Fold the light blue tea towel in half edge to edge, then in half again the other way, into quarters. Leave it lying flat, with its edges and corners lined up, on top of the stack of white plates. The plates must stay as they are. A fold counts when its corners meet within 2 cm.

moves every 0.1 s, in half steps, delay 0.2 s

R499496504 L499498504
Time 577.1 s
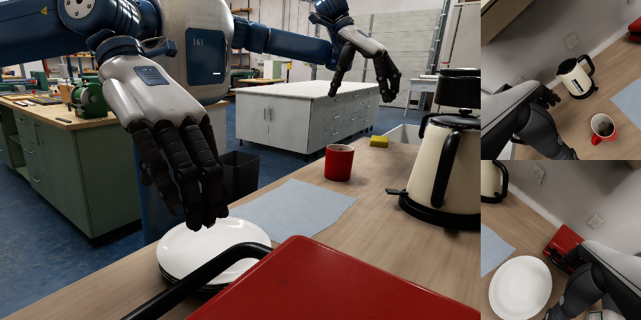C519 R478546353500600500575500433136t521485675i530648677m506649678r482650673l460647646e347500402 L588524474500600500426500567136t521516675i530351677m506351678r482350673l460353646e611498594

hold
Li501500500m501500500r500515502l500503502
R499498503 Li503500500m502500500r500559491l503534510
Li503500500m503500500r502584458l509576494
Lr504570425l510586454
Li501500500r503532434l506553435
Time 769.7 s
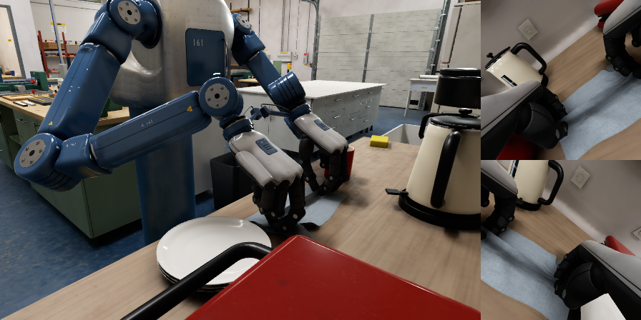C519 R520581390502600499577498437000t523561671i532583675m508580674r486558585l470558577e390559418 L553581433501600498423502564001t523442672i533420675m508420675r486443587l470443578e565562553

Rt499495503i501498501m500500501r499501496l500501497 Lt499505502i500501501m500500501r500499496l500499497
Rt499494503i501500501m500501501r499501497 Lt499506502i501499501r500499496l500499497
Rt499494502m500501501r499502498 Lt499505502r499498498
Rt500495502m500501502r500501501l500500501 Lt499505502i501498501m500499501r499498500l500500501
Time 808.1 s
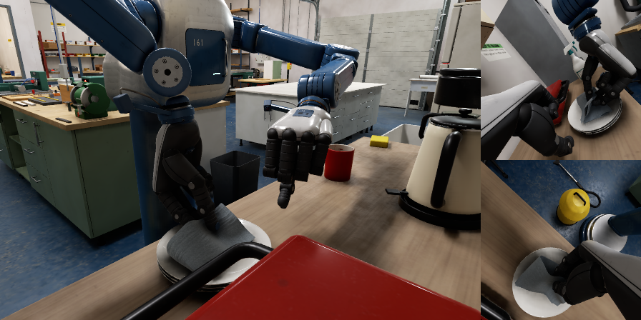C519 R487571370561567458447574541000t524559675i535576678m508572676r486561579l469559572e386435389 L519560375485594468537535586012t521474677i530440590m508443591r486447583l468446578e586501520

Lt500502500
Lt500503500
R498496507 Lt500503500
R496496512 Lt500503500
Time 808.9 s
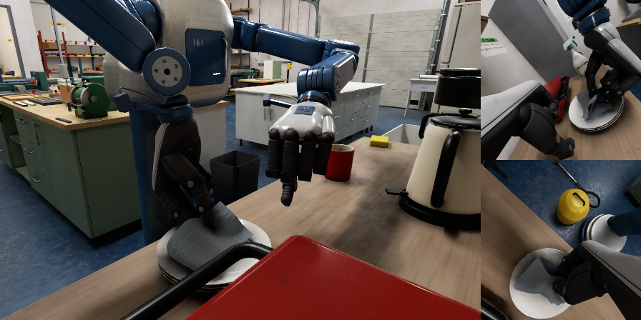C519 R486571373561567458447574541000t524559675i535576678m508572676r486561579l469559572e385435389 L519560375486594468537534586017t520480677i530440590m508443591r486447583l468446578e585500520

Lt500499500
hold
Lt500498500
Rt500524490i495486494m500491495r500500501l500500501 L490498501492500503500t500498500
R501494504t499509496i497496497m501500498r500499502l500500503 L476496498482502508500t500498500
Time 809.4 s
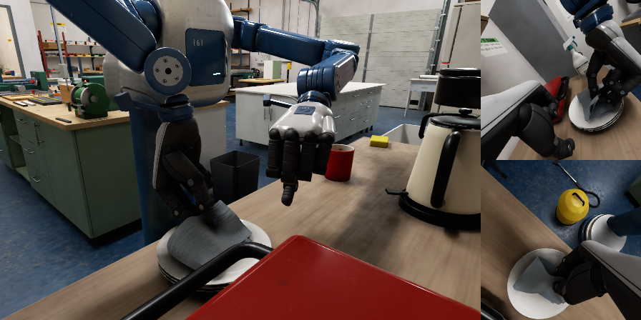C519 R486571373561567458447574541000t524559675i535576678m508573676r486561579l469559572e385435389 L519560375486594468537535586016t520479677i530440590m508443591r486447583l468446578e585500520

R503492501t498493501i499507500m501511501r500498507l501498506 L465498497472504512500t501498500
R504492501t497487502i500509500m501514502r500497508l502496510 L463496496469504513500t500499500
R504492501t497484502i500510500m500514502l501497508 L460498495469504515500t500503500
R503492501t498491501i500505500m500506501r500500503l501499505 L462498494469504515500
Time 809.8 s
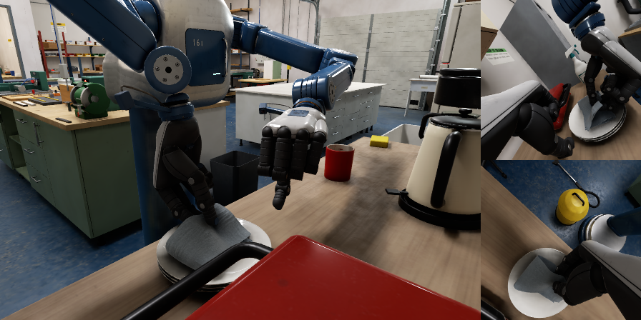C519 R487570373561567458447574541012t522551676i534584678m509585678r486558587l470556581e385435390 L511559372478585452536553577014t521477677i530440590m508443591r486447583l468446578e584511523

R502492499m500501500r500500503l500500502 L461498492467502516500
R502494499t500501500r500500503l501500502 L459498493467502516500t500499500
R503494501r500500503 L469498496475502513500
Rr500500502 L485498501t500498500
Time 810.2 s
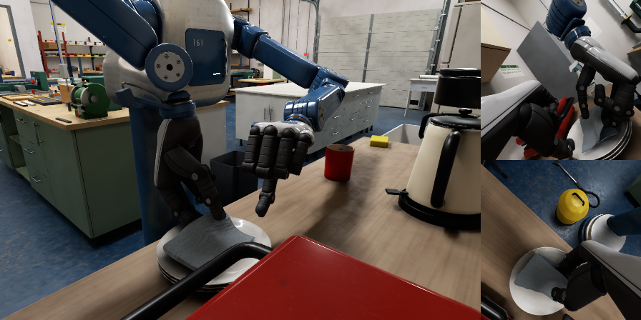C519 R487569372561567458447574541021t521545676i534587678m509588678r486558591l469556584e386434390 L504558369470572437532570564017t520480677i530440590m508443591r486447583l468446578e578528527

Rr500499502 L495498504495500504500t500498500
hold
hold
L482514491t500504500
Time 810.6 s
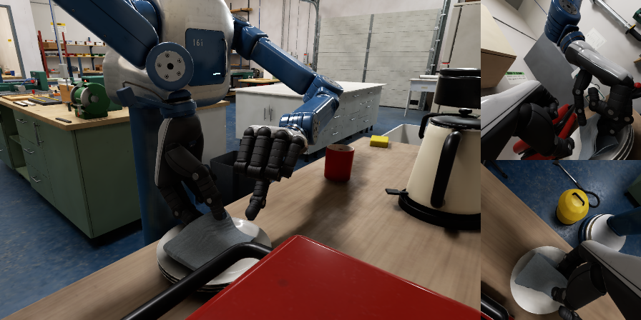C519 R488569372561567458447574541020t521546676i534587678m509588678r486557593l470556585e386434390 L502558368467567433529575560015t520477677i530440590m508443591r486447583l468446578e576531527

L468530481
L469536483t500502500
L484528491
R499496504 L494518500t500498500
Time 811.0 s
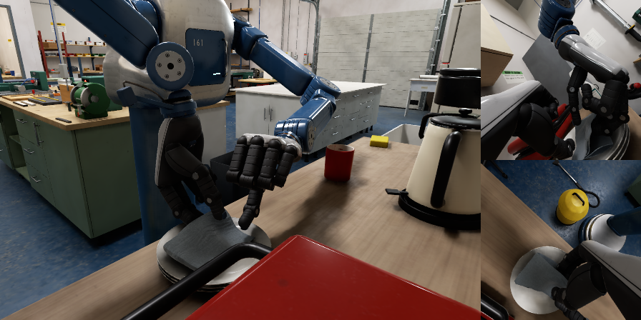C519 R487569372561567458447574541020t521546676i534587678m509588678r486557594l470556585e386434390 L498563365467567433529575560018t520481677i530440590m508443591r486447583l468446578e572533524

R498494507 L497510503t500498500
R493492511 Lt500498500
R488490515 Lt500498500
R481488519 Lt500499500
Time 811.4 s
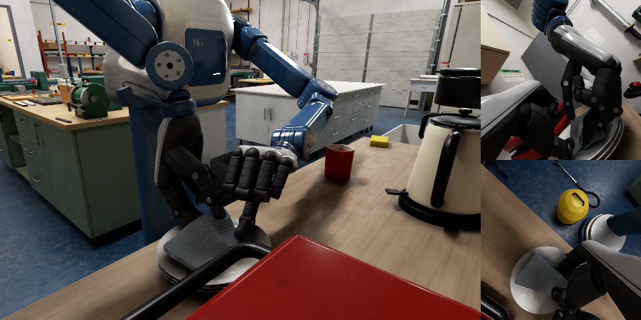C519 R487568373561567458447574541020t521546676i534587678m509588678r486557594l470556585e385434390 L497566364467566433529575560015t520478677i530440590m508443591r486447583l468446578e571534523

R478484522 Lt500504500
R477480525
R478474522 Lt500502500
R473462514
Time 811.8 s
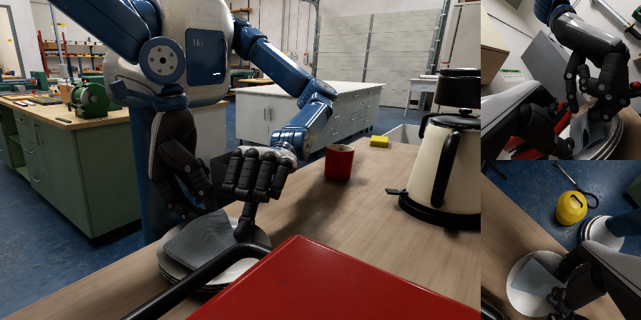C519 R482565377561567458448575541020t521546676i534587678m509588678r486557594l470556585e379434392 L497566364467566433529575560017t520480677i530440590m508443591r486447583l468446578e570534523

R468456505 Lt500499500
R479468501 Lt500499500
R492486501 Lt500498500
hold
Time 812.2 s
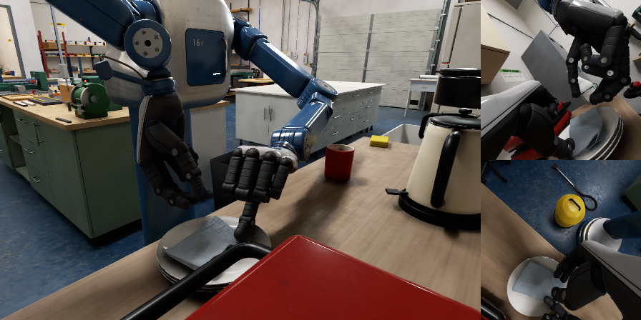C519 R477558378562567458448575541020t521546676i534587678m509588678r486557594l470556585e368433396 L497566364467566433529575560016t521479677i530440590m508443591r486447583l468446578e571534523

Lt500499500
Lt500504500
hold
Lt500502500
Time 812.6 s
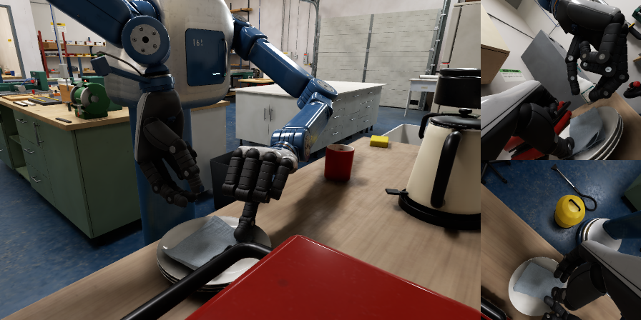C519 R477558378561567458447574541020t521546676i534587678m509588678r486557594l470556585e369433396 L497566364467567433529575560015t521478677i530440590m508443591r486447583l468446578e571534523

R497496503 L496496506
L498496505t500499500
Lt500498500
hold
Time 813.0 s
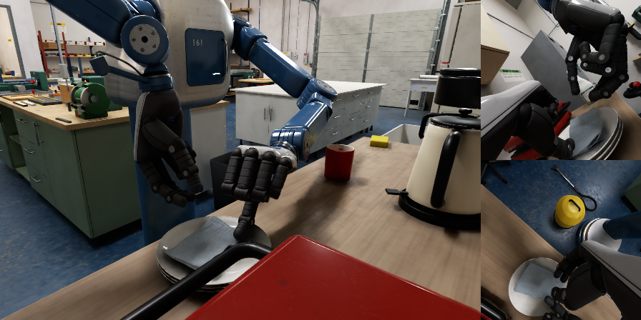C519 R477558378561567458447574541020t521546676i534587678m509588678r486557594l470556585e368433396 L497566365467567433529575560017t520479677i530440590m508443591r486447583l468446578e570535523

Lt500498500
Lt500499500
L499486504t500504500
L500470506
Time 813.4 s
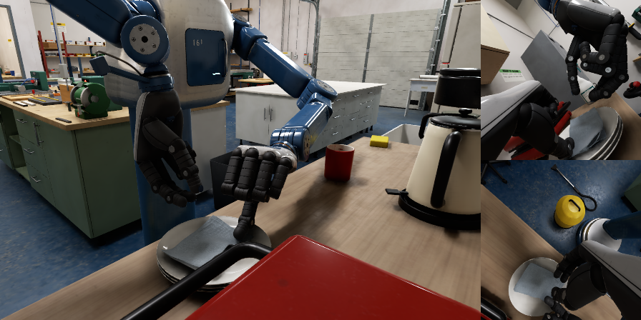C519 R477558378561567458447574541020t521546676i534587678m509588678r486557594l470556585e368433396 L497566365467567433529575560014t521477677i530440590m508443591r486447583l468446578e570534523

R499498504501500502500 L505462509t500503500
R501498504 L509470514t500499500
R506498500501500504500 L519482519502502499500
R514498497504498507500 L532488525503504497500t500498500
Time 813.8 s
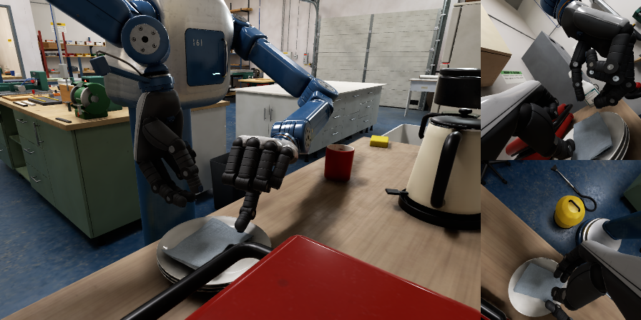C519 R477558378561567458447574541020t521546676i534587678m509588678r486557594l470556585e369433396 L498561366467567433529575560018t520481677i530440590m508443591r486447583l468446578e572534525

R526500495508496512500 L549490532505506496500t500498500
R536502494512494515500 L565492541508508497500t500499500
R542502492513492519500 L577492545509510497500t500503500
R545502491514492523500 L585492549511510494500e557330493
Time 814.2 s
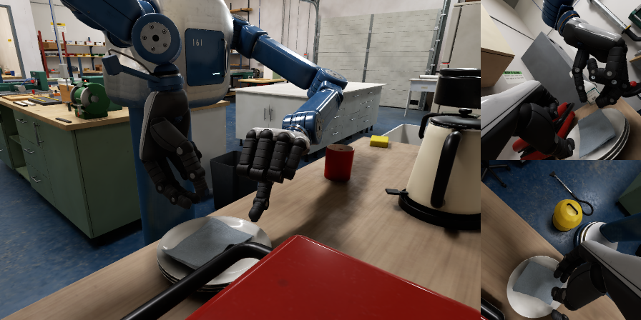C519 R481559377556574463440567544020t521546676i534587678m509588678r486557594l470556585e380429393 L507559372467569436533572561016t520478677i530440590m508443591r486447583l468446578e584519527

R537502496510494518500 L567492542511510494500t500502500e535362490
R519500500505496509500 L534496524e512414485
Lt500498500e495460480
L492496503t500498500
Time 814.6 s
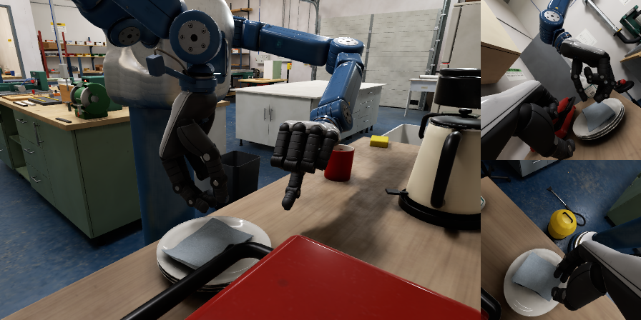C519 R489561376547584472430555546020t521546676i534587678m509588678r486557594l470556585e396427391 L521559380465574442538568563018t520481677i530440590m508443591r486447583l468446578e593496528

Lt500498500
R499498504 Lt500499500
L501498504t499503500
L501498504
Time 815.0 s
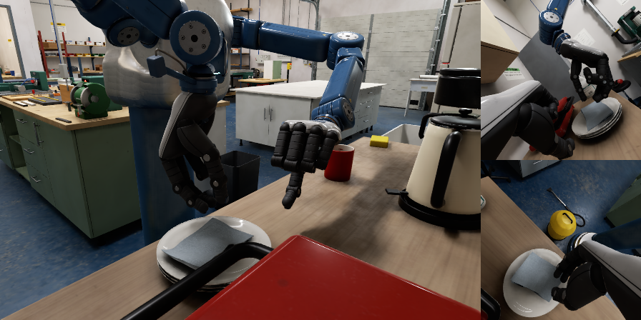C519 R488561375548583472430555546020t521546676i534587678m509588678r486557594l470556585e396427391 L520559380465574443539567563016t520479677i530440590m508443591r486447583l468446578e592494528

R503498503 L503498503t500502500
R503498503
Lt501498500
L499498504
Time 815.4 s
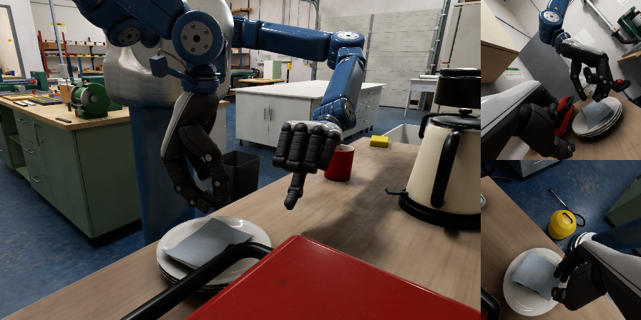C519 R489561376548583471430555546020t521546676i534587678m509588678r486557594l470556585e397427391 L521559380465574443539567563019t520481677i530440590m508443591r486447583l468446578e592494528

Lt500498500
Rm500499500 Lt500499500
R499518504t500503500i500496500m500496500 Lt499503500
R499542504t501506499i500497500m500497499r500500499l500500499
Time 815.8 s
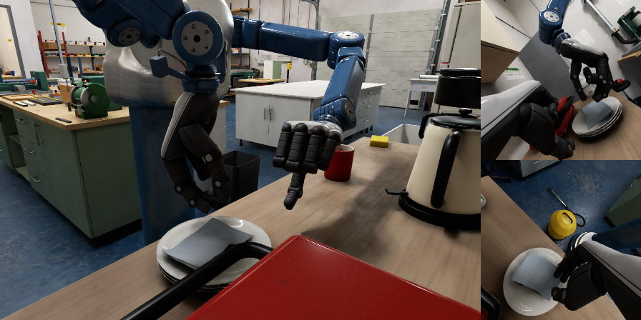C519 R489561376548583471430555546020t521546676i534587678m509587678r486557594l470556585e397427391 L521559380465574443539567563017t520479678i530440590m508443591r486447583l468446578e593494528

R499548504t500500501i500499500m500499500r500500501 Lt500502500
R501536504t500499500i500499500
R500516506t501509498i499495499m500495499r500500498l500500498 Lt500498500
R498500505t500501500i500499500m500500501r499500500l501500500 Lt500498500
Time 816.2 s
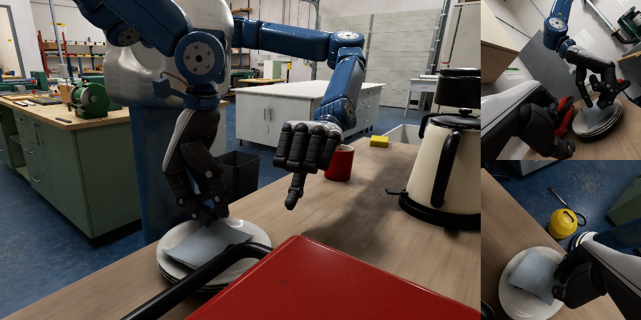C519 R489570376547583471430555546016t521548677i534585678m509585678r486557594l470556584e402430389 L521559379465574443539567563019t520482678i530440590m508443591r486447583l468446578e593494528

R496476501t500503500i500499500m500499500 Lt500499500
R494452496t499496501i501502501m500502501r500500501l500500501 Lt500503500
R485454475
R474476454i500501500 Lt500502500
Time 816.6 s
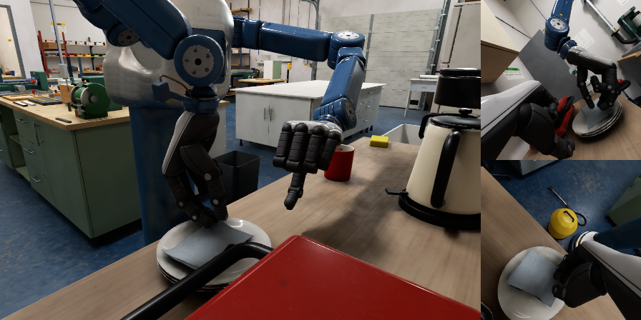C519 R488566375548583471431556546010t522551676i534583678m509583678r486557594l470556584e399428390 L521559380465574443539567563018t520481678i530440590m508443591r486447583l468446578e593494528

R461494435 Lt500499500
R458500426e463530496 L498498501t500498500
R467512446 Lt500497500
R483526474 Lt500499500
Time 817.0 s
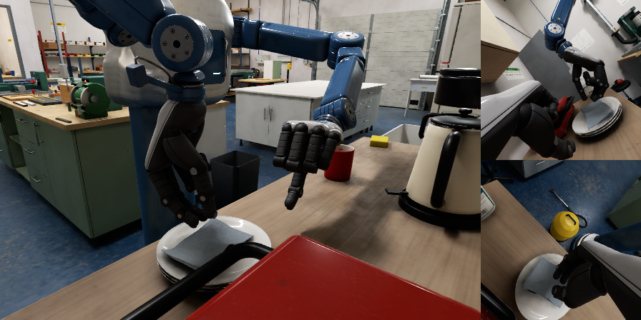C519 R481564361548583472430555546013t521550676i534584678m509584678r486557594l469555584e389431390 L521559379465574443539567563019t520482678i530440590m508443591r486447583l468446578e593494528

R494530496 Lt500503500
R498526501
R499512503 Lt500502500
R499498503 Lt500499500
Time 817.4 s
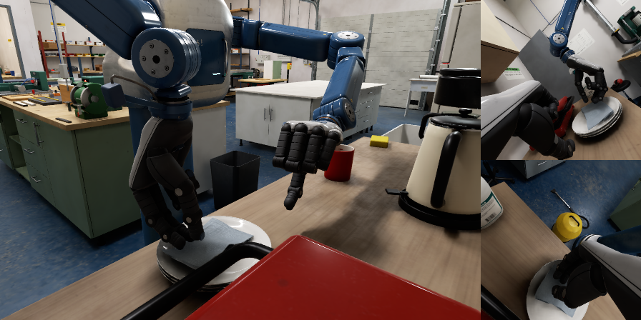C519 R479570359548583472430555546013t521550676i534584678m509584678r486557594l469555584e390435389 L521559380465574443539567563021t520484678i530440590m508443591r486447583l468446578e593494528

R503472501 Lt500498500
R509448501 Lt500497500
R540454499 Lt500499500
R571480497 Lt500503500
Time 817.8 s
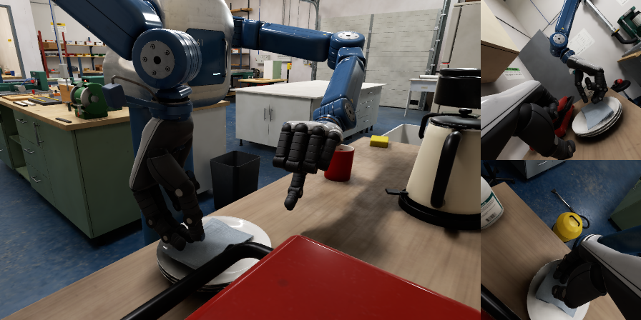C519 R480565358548583471431556546013t521550676i534584678m509584678r486557594l469555584e389433389 L521559379465574443539567563020t520482678i530440590m508443591r486447583l468446578e593494528

R572506494
R549518496 Lt500501500
R521526499
R503528501 Lt500498500
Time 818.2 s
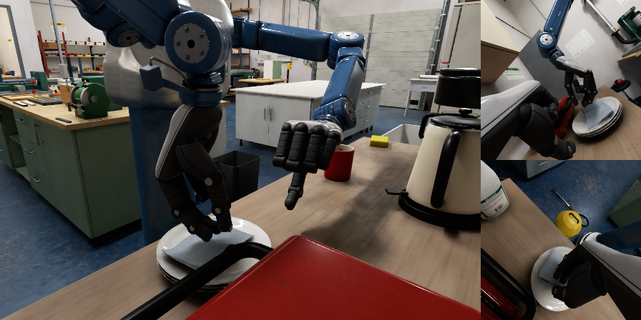C519 R494566357547584472430555546013t521550676i534584678m509584678r486557594l469555584e403432388 L521559379465574443539567563021t520484678i530440590m508443591r486447583l468446578e593494528

R494522500 Lt500498500
R494512496 Lt500499500
R494506494 Lt499503500
R493502492 Lt499503500
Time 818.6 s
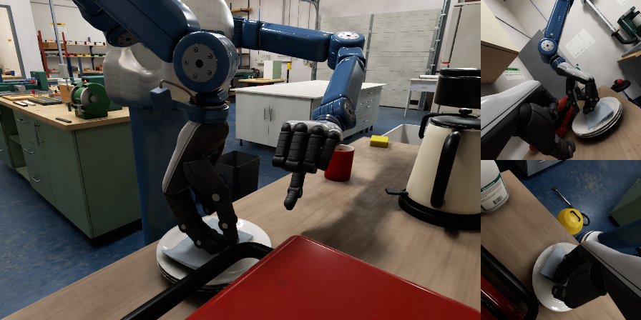C519 R493570356548583471430555546013t521550676i534584678m509584678r486557594l469555584e405434387 L520559380465574443539567563019t520482678i530440590m508443591r486447583l468446578e593494528

R494500494 Lt500501500
hold
Lt500498500
Lt500498500
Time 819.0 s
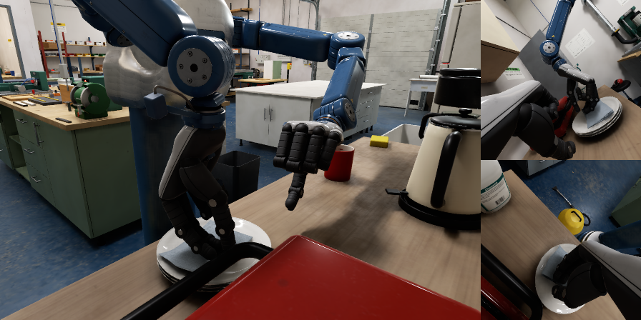C519 R492571354548583472430555546013t521550676i534584678m509584678r486557594l469555584e404435387 L521559380465574443539567563021t520484678i530440590m508443591r486447583l468446578e593494528

Lt500499500
Lt500503500
hold
R496496501 Lt500502500
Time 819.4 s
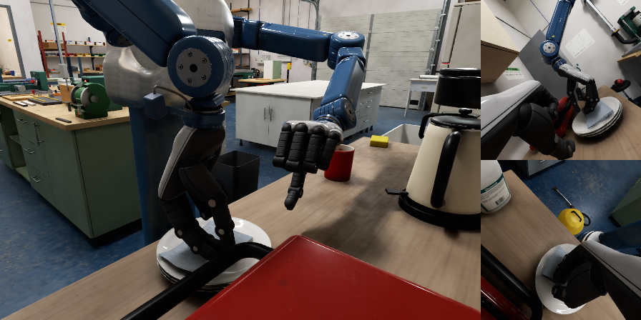C519 R492571354548583472430555546013t521550676i534584678m509584678r486557594l469555584e404435387 L521559380465574443539567563021t519484678i530440590m508443591r486447583l468446578e593494528

Lt500499500
Lt500498500
Lt500497500
Lt500499500
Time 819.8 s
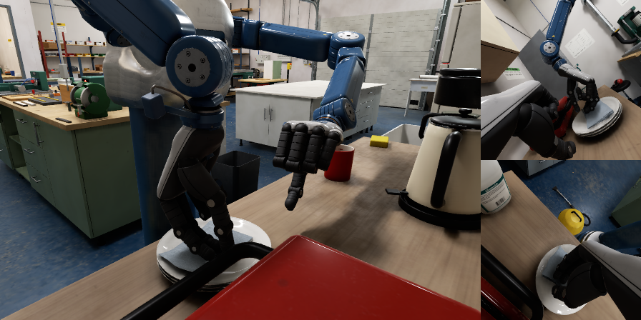C519 R492571354548583472431555546013t521550676i534584678m509584678r486557594l469555584e404435387 L521559379465574443539567563021t519484678i530440590m508443591r486447583l468446578e593494528

R499498503 Lt500503500
R494500500
R490500497 Lt500502500
R493498498 Lt500499500
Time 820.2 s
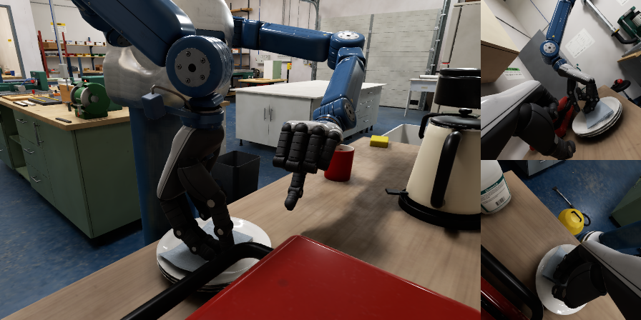C519 R491571354548583472430555546013t521550676i534584678m509584678r486557594l469555584e403435387 L521559380465574443539567563023t519485678i530440590m508443591r486447583l468446578e593494528

R496496499 Lt500498500
R499492503 Lt500499500
R499484504e497506497 Lt500503500
R498466505 Lt500503500
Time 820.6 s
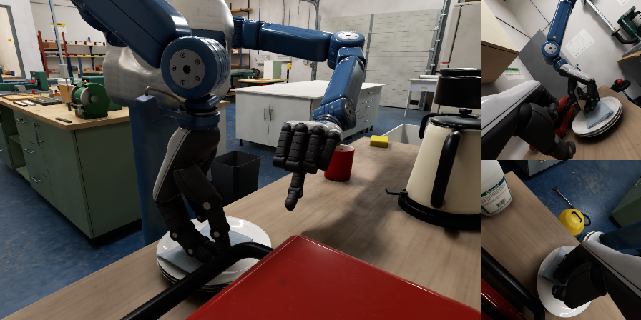C519 R490571353548583472431555546013t521550676i534584678m509584678r486557594l469555584e402435387 L521559379465574443539567563022t519484678i530440590m508443591r486447583l468446578e593494528

R492456507 Lt500501500
R486452509 Lt500499500
R470458519 Lt500497500
R445464530 Lt500499500
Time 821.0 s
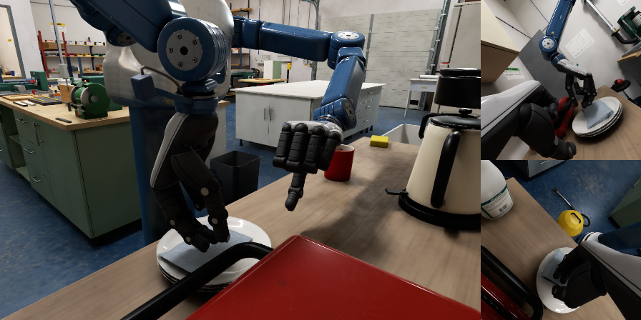C519 R488562354548583472431556546013t521550676i534584678m509584678r486557594l469555584e397433388 L521559380465574443539567563024t519486678i530440590m508443591r486447583l468446578e593494528

R437472532 Lt500503500
R459484523 Lt499503500
Lt500501500
Lt500498500
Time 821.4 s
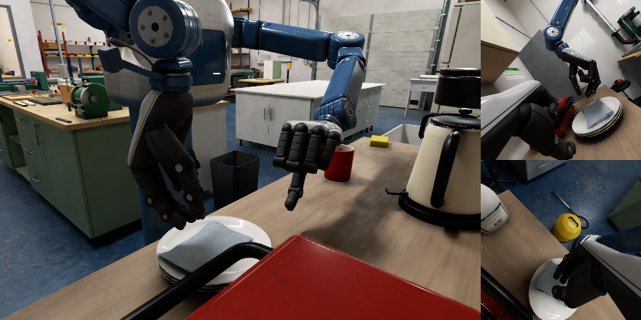C519 R478558359548583471431556545013t521550676i534584678m509584678r486557594l469555584e384431391 L520559380465574443539567563025t519488678i530440590m508443591r486447583l468446578e593494528

Lt501497500
Lt500499500
Lt500503500
R495494504
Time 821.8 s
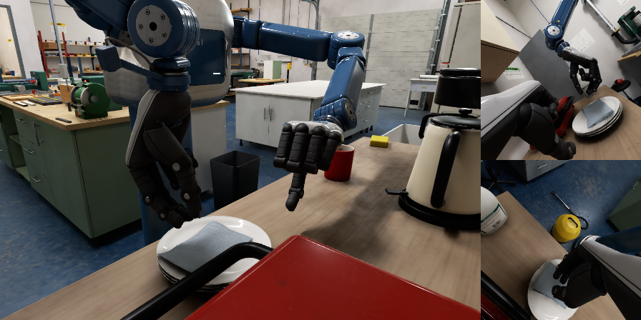C519 R479558359548583472430555546013t521550676i534584678m509584678r486557594l469555584e385431391 L521559379465574443539567563022t520485678i530440590m508443591r486447583l468446578e593494528

R495496504 Lt500501500
Lt500498500
Lt500496500
R501496502 Lt500499500
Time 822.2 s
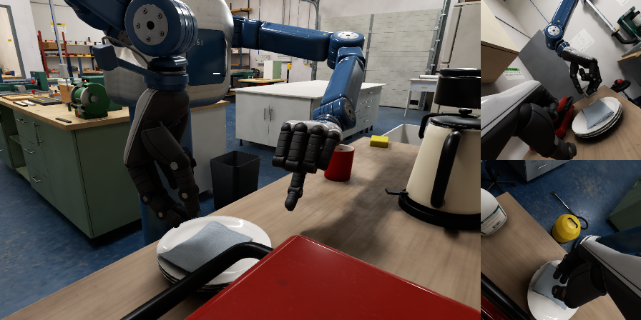C519 R478558359548583472431556546013t521550676i534584678m509584678r486557594l469555584e384431391 L521559380465574443539567563025t519487678i530440590m508443591r486447583l468446578e593494528

R499494503t500499500i500501500m500501500 L499496504t501491498i499508506m501498509r500497508l500499506
R482484502499500496500t500495500i500504500m500504500 L499482511t507461474i500522533m501496515r500498508
R461472503498502494500t500492500i500508500m500508500 L500466517t510452439i500516562
R446462504500502494500t500489500i500510500m500510500 L501454523t507466445i497484574r500500502l500500502
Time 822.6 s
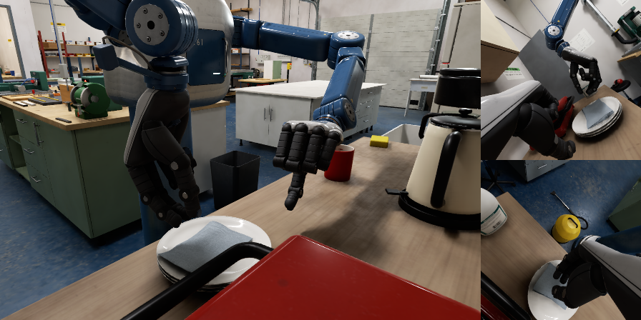C519 R476556358549582471431557546018t521547676i534586678m509586678r486557594l469555584e382431392 L521557380465574443539567563000t525457666i529459613m508440602r486445590l468445583e593493528

R446460502500502494500t500489500i500511500m500511500e422526520 L500452525t501488465i495467554m500499501r500499502l500500501
R448462501498502494500t500489500i500511500m500511500e421532523 L501454523t501485472i493468553
R449464500498502494500t500489500i500511500m500511500 L503456520t500486472i490463554r500499502
R453466499498502494500t500491500i500509500m500509500 L503460520i489463553r500499502
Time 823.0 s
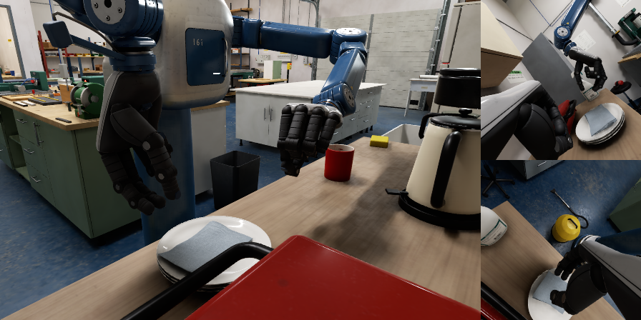C519 R465548358553579470435560546045t521533676i534600678m509600678r486557594l469555584e362436397 L521548385466574442539567563000t529453647i536469623m508438605r486444592l468445584e597489533

R460470501499504496500e439552519 L502464518t500486472r500499501
R463474502499502498500e445558517 L500468517i488462552
R466478501499502498500e457550515 L501472515t499487473i488461552
R471478502499502498500e469524515 L500474513i488461551
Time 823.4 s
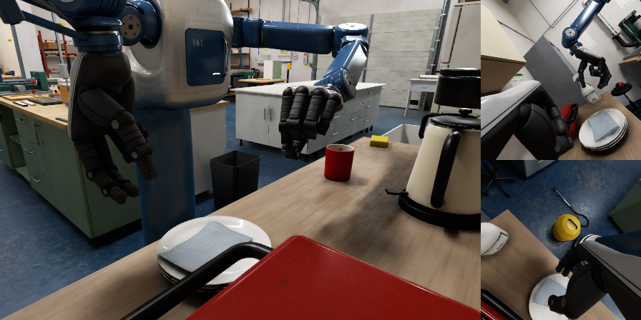C519 R458543358556578470437563546059t521527676i534607678m509607678r486557594l469555584e346449402 L522542388466574443539567563000t530453647i537469624m509438605r486443594l468445584e599485537

R473480503499502498500e482492515 L502476512t499488473
R472478503499502498500e489462518 L501476515i489461551
R463472502499502496500e491426530 L500470517i489460550
R453466504499502496500e488416540 L501462521t499489474
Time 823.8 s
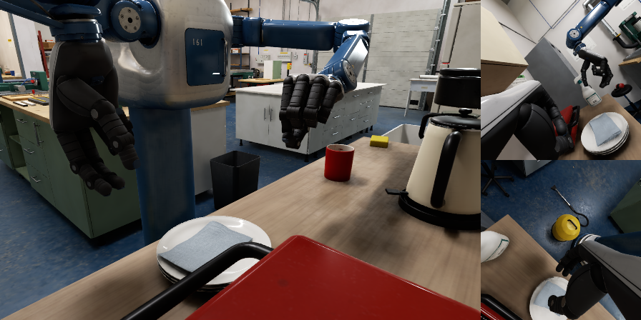C519 R453540357557576469439565547060t521526676i534607678m509607678r486557594l469555584e340448407 L522537390465574443539567563000t529453647i536469624m509438605r486443594l468445584e601482539

R463472502e489446529 L500466517
R482486504501500497500 Li490460550
Lt500490474
Li490459550
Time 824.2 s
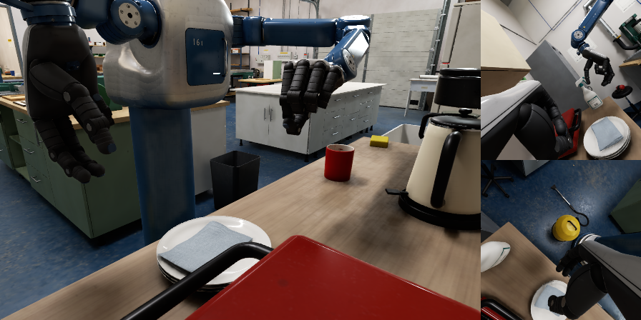C519 R446535358560574469442567547060t521526676i534607678m509607678r486557594l469555584e338435414 L522531393465574443539567563000t529453647i535469624m508438605r486443594l468445584e602478541

Lt500491475
R499496504
R500494506 L500494506i490458549
R502494506 L498494507t499492475
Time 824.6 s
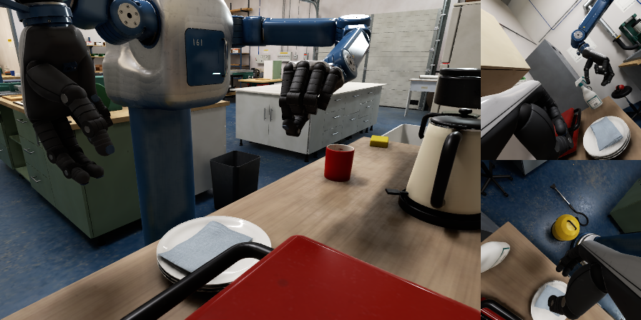C519 R446535357559574469442566547060t521526676i534607678m509607678r486557594l469555584e338435414 L522532392465574443539567563000t529453647i535468624m508438605r486443594l468445584e602478541

Lt499492476
Li490458549
R499498504
R499498504 Lt499492473
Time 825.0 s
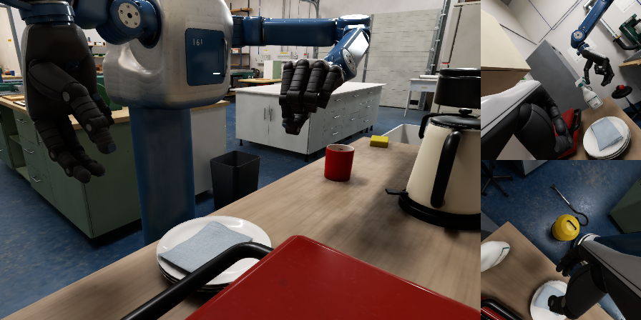C519 R446535357559574469442566547060t521526676i534607678m509607678r486557594l469555584e338436414 L522531392465574443539567563000t530453646i535468624m508438605r486443594l468445584e602478541

Lt498492479i490456550l499500500
Lt498495492i489440554m500499510r500501503l499500501
Lt498506515i489415556m498491538r499501527l502505512
Lt494537533i492391552m497454564r497471567l501492547
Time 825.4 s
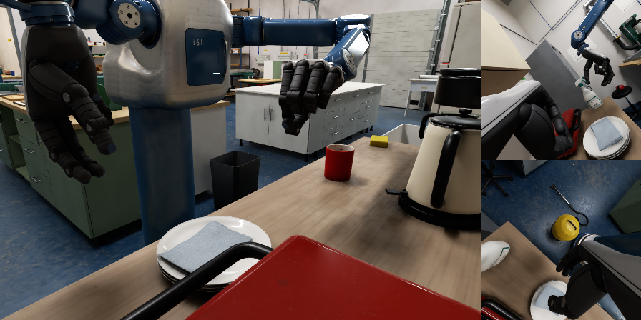C519 R446535357559574469442566547060t521526676i534607678m509607678r486557594l469555584e338436414 L522531392465574443539567563000t529454647i534467625m509439608r486443594l467445585e602478541

Lt491559522i494383541m496421558r496422573l496451567
Lt497553505i501424512m498435531r497416546l488416549
Lt498530495i505483497m502463506r499438511l492426516
Lt502510497i503498500m501482500r500475498l498455492
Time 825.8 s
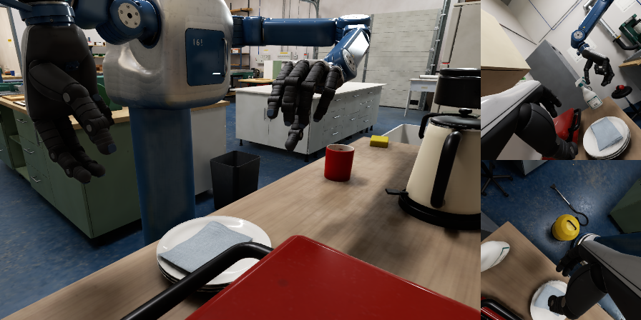C519 R446535357559574469442566547060t521526676i534607678m509607678r486557594l469555584e338436414 L522531392465574443539567563126t521508676i527353676m504368678r482377674l461401655e602478541

Lt500502500r500489499l501484493
Lt500499501l500490495
Lt499498502i500499500
Lt500499499
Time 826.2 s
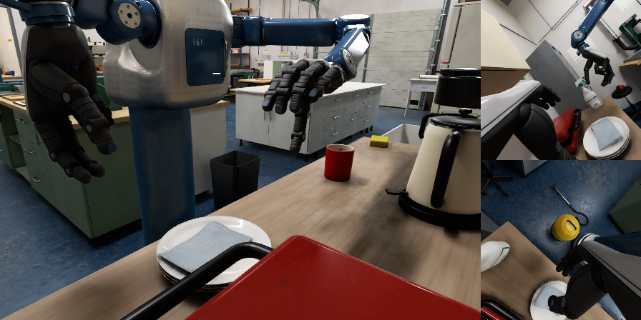C519 R446535357559574469442566547060t521526676i534607678m509607678r486557594l469555584e338436414 L522531392465574443539567563136t522517674i530350676m505351678r482350673l460355647e602478541

Lt499500500
Lt500500499i500501501
Lt500501501
Lt500500501
